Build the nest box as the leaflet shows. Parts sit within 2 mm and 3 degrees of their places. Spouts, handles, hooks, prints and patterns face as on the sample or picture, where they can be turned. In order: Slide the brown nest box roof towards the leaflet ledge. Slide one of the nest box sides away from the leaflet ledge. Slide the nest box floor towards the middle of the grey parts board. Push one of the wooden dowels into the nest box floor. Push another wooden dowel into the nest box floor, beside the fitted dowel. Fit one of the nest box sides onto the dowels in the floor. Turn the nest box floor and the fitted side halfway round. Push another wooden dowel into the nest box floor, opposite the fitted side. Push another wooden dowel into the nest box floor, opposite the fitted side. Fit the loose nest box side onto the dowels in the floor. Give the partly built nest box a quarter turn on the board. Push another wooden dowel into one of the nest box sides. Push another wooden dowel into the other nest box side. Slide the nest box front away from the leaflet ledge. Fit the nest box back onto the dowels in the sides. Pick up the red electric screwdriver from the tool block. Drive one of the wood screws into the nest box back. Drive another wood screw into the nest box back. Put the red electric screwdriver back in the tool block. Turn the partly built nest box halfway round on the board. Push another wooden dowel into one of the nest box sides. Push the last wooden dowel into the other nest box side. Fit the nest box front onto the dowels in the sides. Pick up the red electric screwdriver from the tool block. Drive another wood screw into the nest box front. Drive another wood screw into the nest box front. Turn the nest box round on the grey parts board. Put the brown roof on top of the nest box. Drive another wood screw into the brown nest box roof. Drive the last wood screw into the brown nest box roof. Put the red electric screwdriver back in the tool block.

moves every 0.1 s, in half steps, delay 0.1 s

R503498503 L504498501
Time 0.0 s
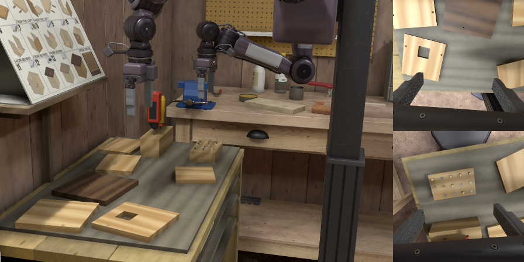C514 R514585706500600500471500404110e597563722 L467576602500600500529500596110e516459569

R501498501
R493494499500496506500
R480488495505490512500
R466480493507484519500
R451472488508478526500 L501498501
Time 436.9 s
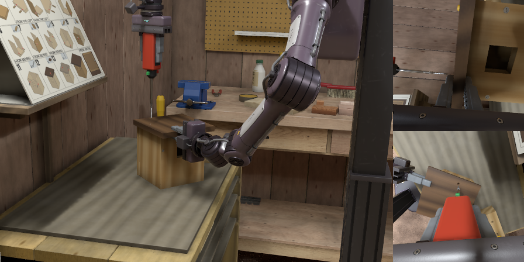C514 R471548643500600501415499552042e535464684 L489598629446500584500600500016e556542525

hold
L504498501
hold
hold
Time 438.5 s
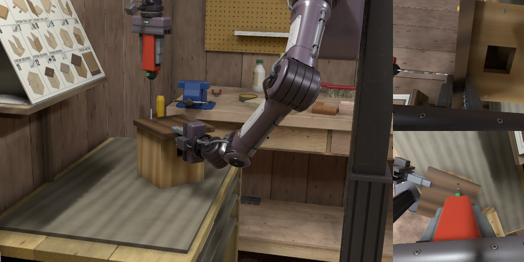C514 R471550643500600501415499552042e534465683 L489598629446499584500600501016e556543525

R503508500
R503506500
R504504501
R506504503
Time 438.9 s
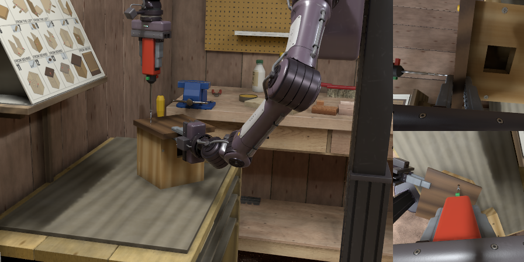C514 R471552642500600501415499552042e534466683 L489598629446499584500600501016e556543525

R506506503
R504506501
R503506503
R503504503
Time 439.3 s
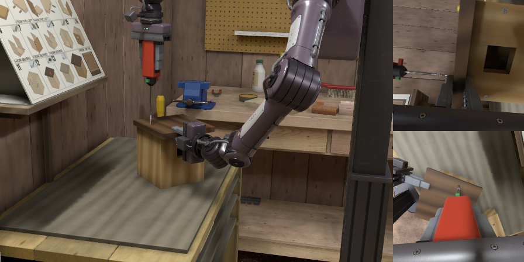C514 R471554642500600501415499552042e534467683 L489598629446499584500600501016e556543525

hold
R506498503
hold
hold
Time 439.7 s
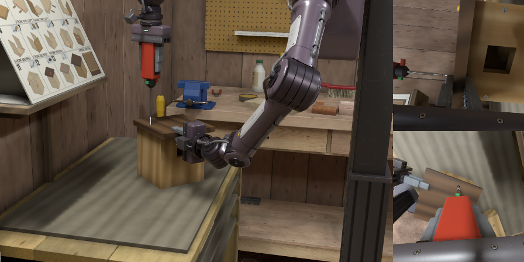C514 R471555643500600501415499552042e533467683 L489598629446499584500600501016e556543525

R504496501
hold
hold
R504498501
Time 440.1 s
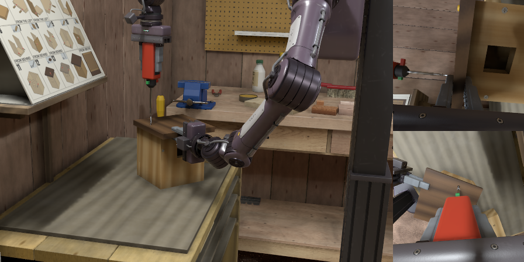C514 R471555642500600501415499552042e533467683 L489598629446499584500600501016e556543525

R504502501
R504506501
R503508503
R504508504
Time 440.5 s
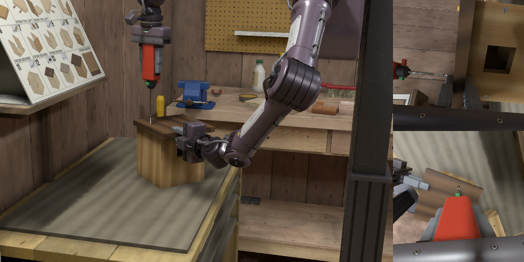C514 R471556642500600501415499552042e533468683 L489598629446499584500600501016e556543525

R506510503
R506516503
R506520503
R504520501
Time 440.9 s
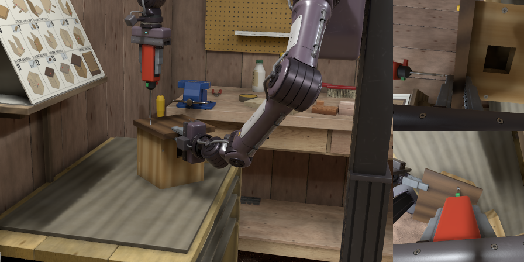C514 R471557642499600501415499552042e533469683 L489598629446499584500600501016e556543526

R504520501
R506522503
R506524505 L501498501
R504524504
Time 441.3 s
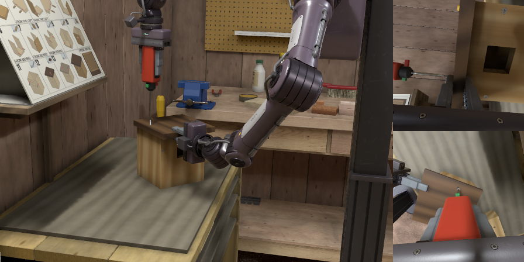C514 R471557642499600501414499552042e533469683 L489598629446499584500600501016e556543526

hold
R504524504
R504524504
hold
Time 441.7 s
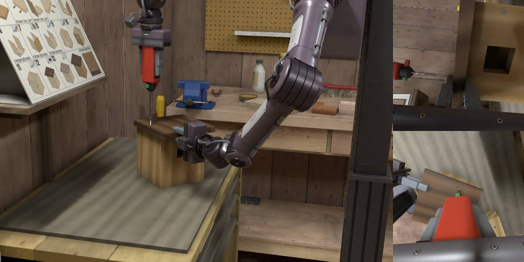C514 R471558642500600501414499552042e533469683 L489598629446499584500600501016e556543526

hold
hold
R504522504
R504522504
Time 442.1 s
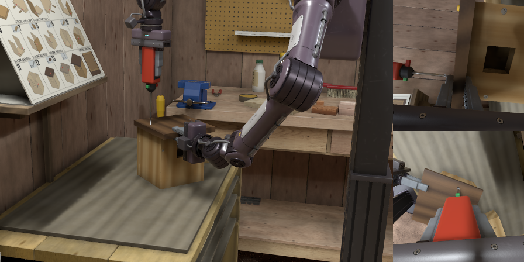C514 R471558642500600501414499552042e533470683 L489598629446499584500600501016e556543526

hold
hold
hold
hold
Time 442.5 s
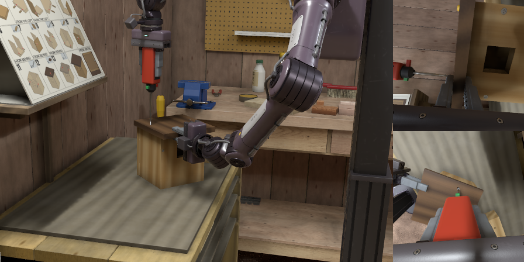C514 R471559642500600501414499551042e533470683 L489598629446499584500600501016e556543526

hold
hold
hold
hold
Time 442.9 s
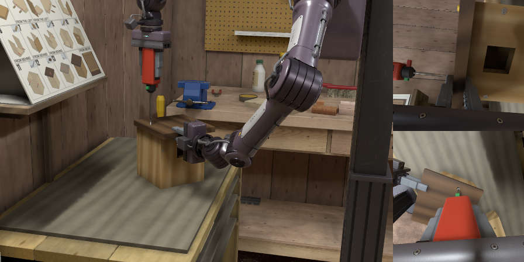C514 R471559642500600501414499551042e532470683 L489598629446499584500600501016e556543526

R504518504
R504520504
R504524504
R504526504
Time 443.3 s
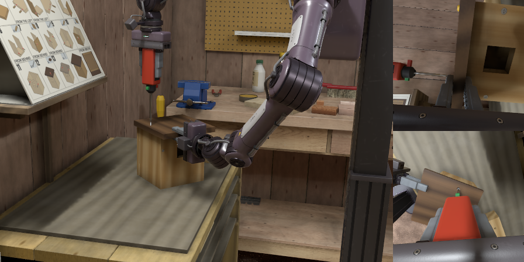C514 R471559642500600501414499551042e532470683 L489598629446500584500600500016e556543525

R504528504
R504530504
hold
R504530504
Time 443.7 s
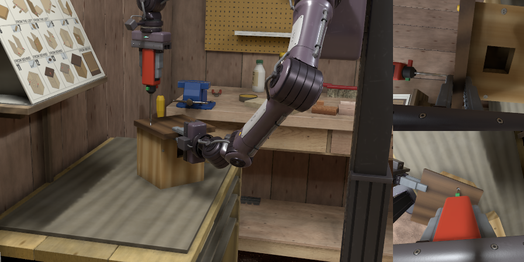C514 R471560642500600501414499551042e532470683 L489598629446500584500600500016e556543526

R504530504
R504530504
R504530504
R504532504
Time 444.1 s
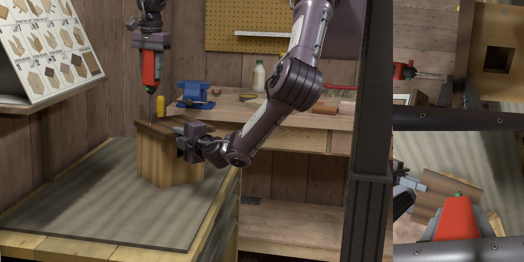C514 R471560642500600501414499551042e532471683 L489598629446500584500600500016e556543526

hold
R504532504
R504532504
R504532504
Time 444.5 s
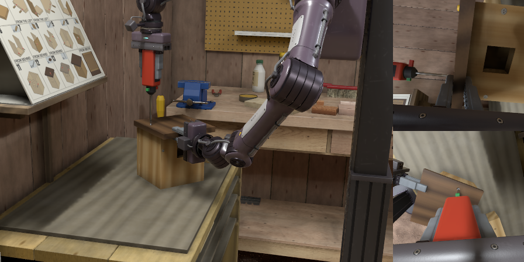C514 R471560642500600501414499551042e532471683 L489598629446500584500600500016e556543526

R504532504
R504534504500502500500
hold
hold
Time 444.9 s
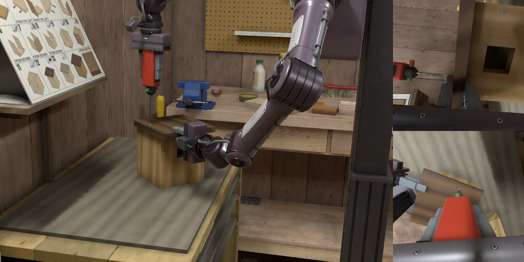C514 R471561642500600500414500551042e532471683 L489598629446500584500600500016e556543526

R504534504
hold
R506534503
R506536503
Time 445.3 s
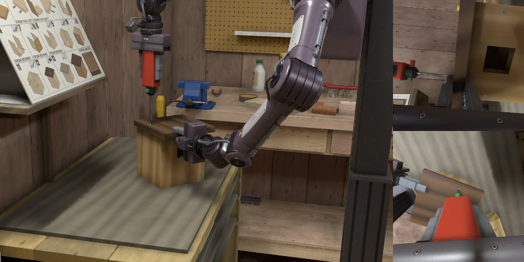C514 R471561642500600500414500551042e532471683 L489598629446500584500600500016e556543526

hold
R504536504
hold
R503536503
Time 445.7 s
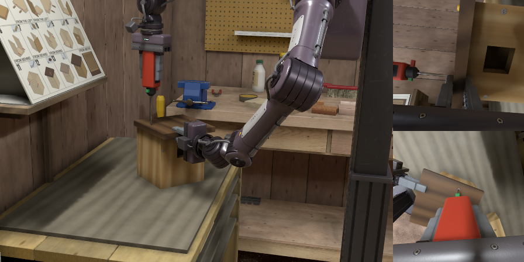C514 R471561642499600500414499551042e532471683 L490598629446500584500600500016e556543526

hold
R504536504
R504536504
R504536504
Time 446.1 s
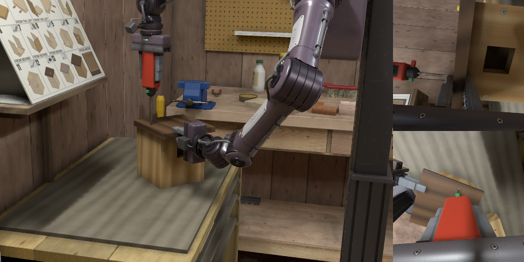C514 R471562642500600500414500551042e532472683 L489598629446500584500600500016e556543526

hold
R504536504
hold
R504536504
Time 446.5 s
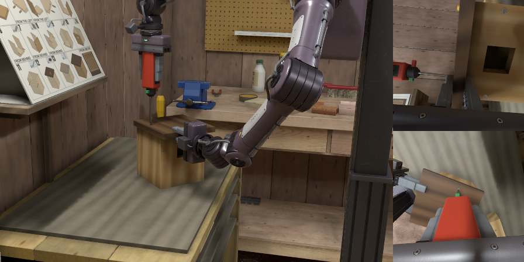C514 R471562642500600500414500551042e532472683 L489598629446500584500600500016e556543526

hold
R506536503
hold
hold
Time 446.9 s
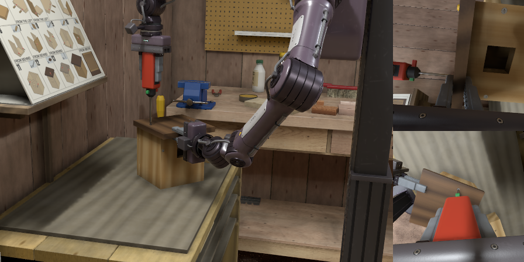C514 R471562642500600500414500551042e532472683 L489598629445500584500600500016e556543526

R504536504
hold
hold
hold
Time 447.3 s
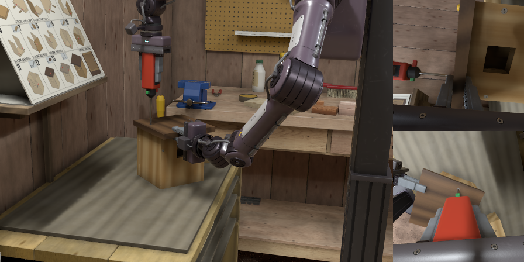C514 R471562642500600500414500550042e532472683 L489598629445500584500600500016e556543526

R504536504
hold
hold
hold
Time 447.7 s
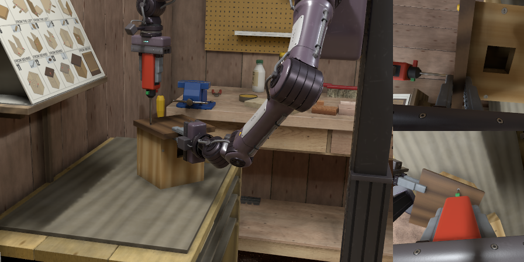C514 R471563642500600500414500550042e532472683 L489598629445500584500600500016e556543526

hold
R504534504
hold
hold
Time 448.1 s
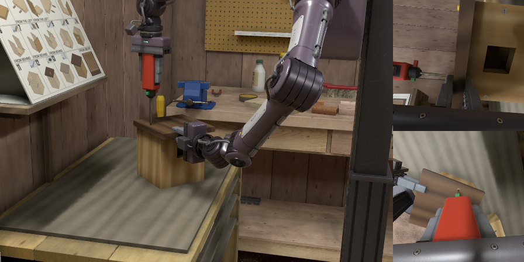C514 R471563642500600500414500550042e532472683 L489598629445500584500600500016e556543526

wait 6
R504530504
R506524503
R506514503
R506500505
R506484505
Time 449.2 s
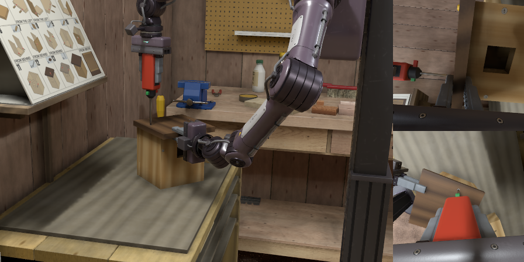C514 R471563642499600501413499550042e532472683 L489598629446500584500600500016e556543525

R510468509
R522458523
R535460539
R551470562
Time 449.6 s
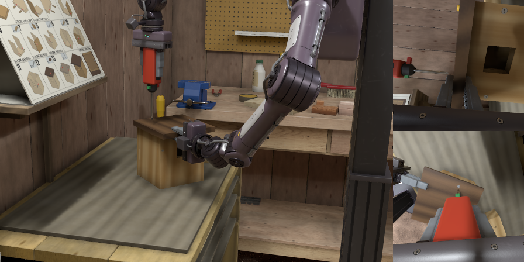C514 R473557645500600501414499552042e534466691 L489598629446500584500600500016e556542525

R564478582
R570488590
R571496591500502500500
R570506590
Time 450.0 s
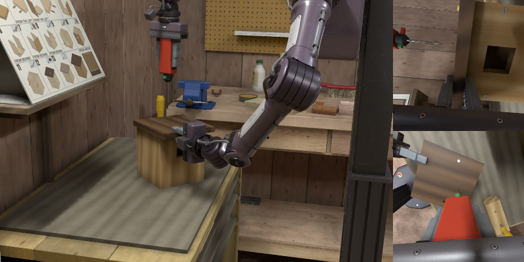C514 R487553663499600501415499552042e541460715 L489598629446500584500600500016e556542525

R568514588
R567526587
R565534586
R564542584e550516570
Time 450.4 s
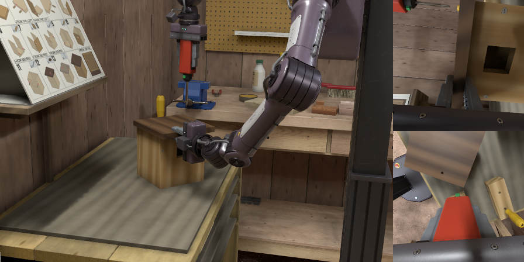C514 R499557680499600501415499553042e549461729 L489598629446500584500600500016e556542525

R562548583e550518561
R560552580e550530561
R558556579e551552562
R558560576500498497500e553558558
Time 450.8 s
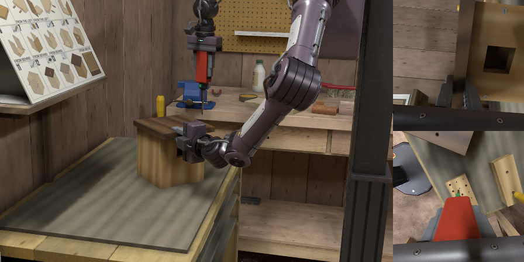C514 R512568698499600501415499553042e561466744 L489598629446500584500600500016e556542525

R556562572e554560551
R544558559e543558539
R532554542e533552527
R517540523e515540513
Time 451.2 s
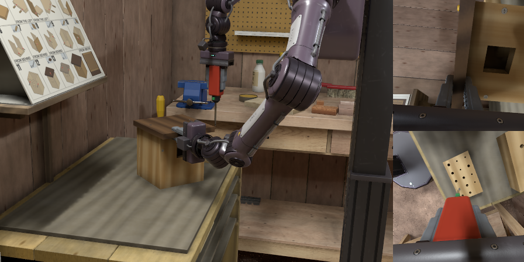C514 R523582713501600500414500552042e573479756 L489598629446500584500600500016e556542525

R506524508e503526505
R501510501
hold
hold
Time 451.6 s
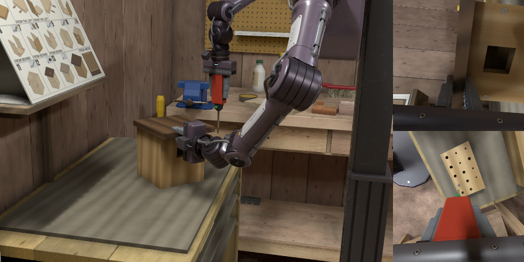C514 R525588717501600500414500552042e576486758 L489598629446500584500600500016e556542525

hold
hold
R500496497
R500496494
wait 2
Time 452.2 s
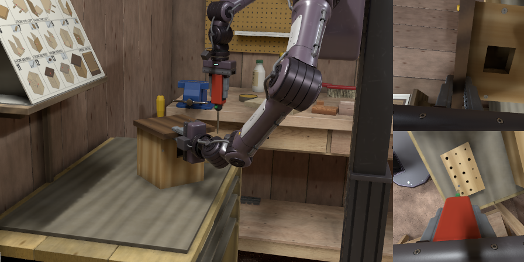C514 R525588716500600500414500552042e575485758 L489598629446500584500600500016e556542525

hold
R503502500
R500506500
R500512500
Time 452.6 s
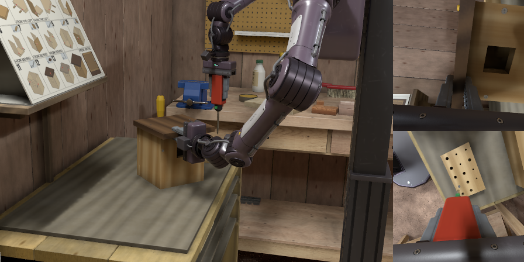C514 R525589716501600500414500552042e575486758 L489598629446500584500600500016e556542525

R500516500
R500512500
R500506500
R501502499e496508499
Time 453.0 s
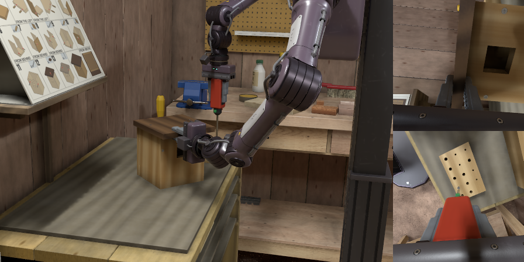C514 R524592716500600500414500552042e573487757 L489598629446500584500600500016e556542525

Re497508500
hold
hold
hold
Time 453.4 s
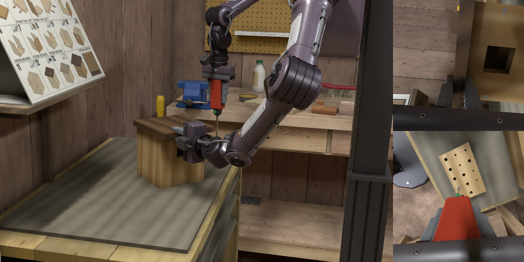C514 R524593716501600500414500552042e573488758 L489598629446500584500600500016e556542526

hold
R503500500
R503506500
R501512501
R501514501
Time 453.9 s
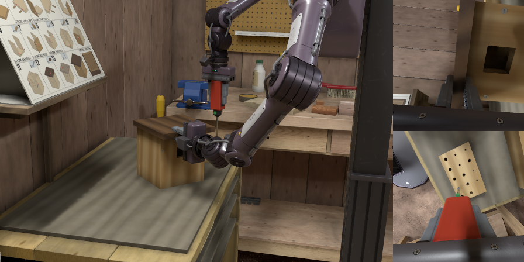C514 R524594716500600500414500552042e573488758 L489598629446500584500600500016e556542526

R503514500
R503512500
R503508500
R503510500
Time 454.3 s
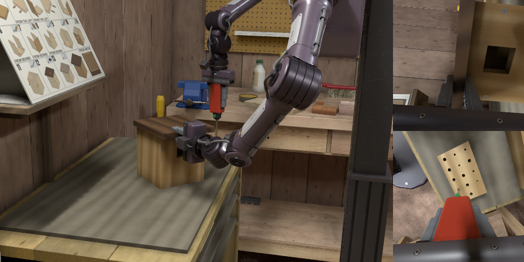C514 R524596716500600501414500552042e572490757 L489598629446500584500600500016e556542526

hold
R504508501
R504502501
R504496501
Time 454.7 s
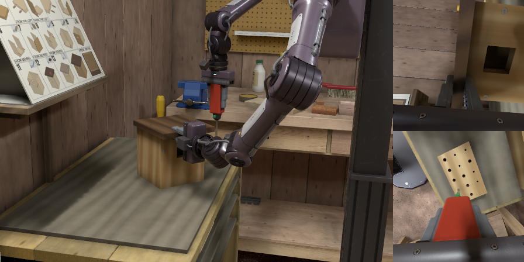C514 R524597716500600500414500552042e572490757 L489598629446500584500600500016e556542526

R504486501
R503472500
R501460499
R501452499
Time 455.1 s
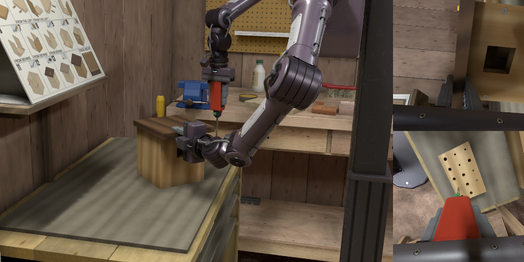C514 R524592716500600500414500552042e574488758 L489598629446500584500600500016e556542526

R501448499
R497444492
R485444475
R472446456499502501500
